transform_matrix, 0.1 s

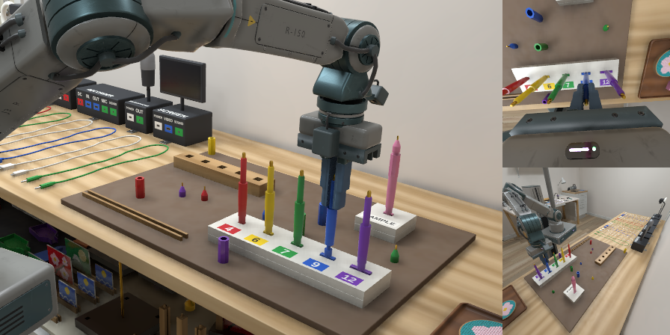R 383 -475 938, 0 0 -100, -23 -97 0, 9. Camera -398 -722 1281, 84 41 -35, 45 -89 3
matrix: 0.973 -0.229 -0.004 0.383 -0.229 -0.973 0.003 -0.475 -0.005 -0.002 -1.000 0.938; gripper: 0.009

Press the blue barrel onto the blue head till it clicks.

matrix: 0.973 -0.231 -0.006 0.383 -0.231 -0.973 0.001 -0.474 -0.006 0.000 -1.000 0.934; gripper: 0.000
